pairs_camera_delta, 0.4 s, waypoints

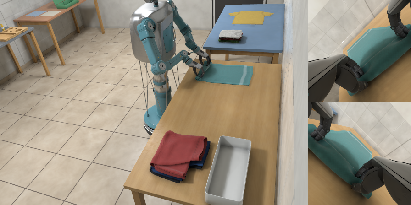R 370 -223 2197, 24 81 54, 89 3 -45, 19, tips 16 29 125, 21 64 126, 4 63 125. L 443 -330 2329, 24 81 53, -89 -3 45, 21, tips 15 -28 125, 21 -64 125, 4 -64 125. Base. Camera 1971, -13 -80 -58

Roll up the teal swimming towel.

R: position x=+5 y=+4 z=+0 rotation rx=-1.5 ry=+1.9 rz=-2.3 grip=-19 thumb thumb_x=-1 thumb_y=+3 thumb_z=-1 index index_x=+0 index_y=-8 index_z=+0 middle middle_x=+0 middle_y=-7 middle_z=+0 | L: position x=+6 y=+4 z=+1 rotation rx=-0.8 ry=+2.0 rz=-2.6 grip=-21 thumb thumb_x=+0 thumb_y=-2 thumb_z=-1 index index_x=+1 index_y=+6 index_z=+0 middle middle_x=+0 middle_y=+7 middle_z=+0 | base forward=+0 left=+0 turn_left=+0.0
